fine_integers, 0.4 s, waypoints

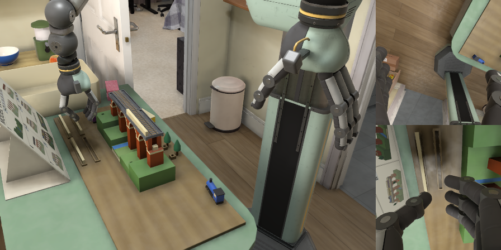R 517 -432 157, -8 4 -100, -94 34 9, 17, tips 0 -18 145, 23 17 146, 0 17 147, -23 17 146. L 563 253 445, 0 0 -100, 0 -100 0, 126, tips 0 76 145, 23 -74 147, 0 -74 147, -23 -74 147. Base. Camera 1055 432 729, -66 -54 -53, -65 76 2
51710,-43235,15692,17754,-25372,-1146,1701,0,-1818,14501,2303,1700,14632,0,1653,14670,-2303,1675,14623,56253,25286,44452,-31397,3,15,12610,0,7574,14486,2303,-7408,14653,0,-7408,14653,-2303,-7408,14653,0,0,0

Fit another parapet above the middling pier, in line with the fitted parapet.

53343,-46828,6564,17745,-25439,-1052,1730,0,-1808,14507,2303,1711,14628,0,1701,14609,-2303,1686,14618,56274,25255,44410,-31410,4,28,12610,0,7575,14485,2303,-7409,14653,0,-7409,14653,-2303,-7409,14653,18,-11,-1
